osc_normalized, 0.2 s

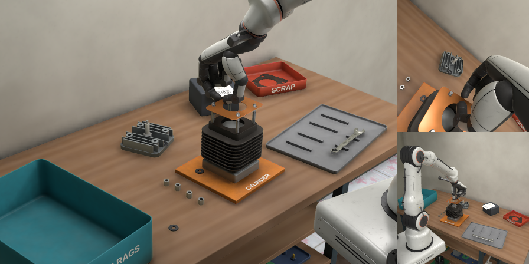R 543 191 182, -10 -4 -99, 95 30 -11, 0, tips 24 51 155, 26 81 156, 9 62 94, -14 59 84, -31 58 76. Base. Camera -661 964 904, 75 -44 -49, -49 -87 2

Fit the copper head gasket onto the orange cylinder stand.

[0.003, 0.002, -0.027, 0.000, 0.000, 0.000, 0.99, 0.000, 0.000, 0.000, 0.000, 0.000, 0.000, 0.000, 0.000, 0.000, 0.000, 0.000, 0.000, 0.000, 0.000, 0.000, 0.000, 0.000, 0.000]
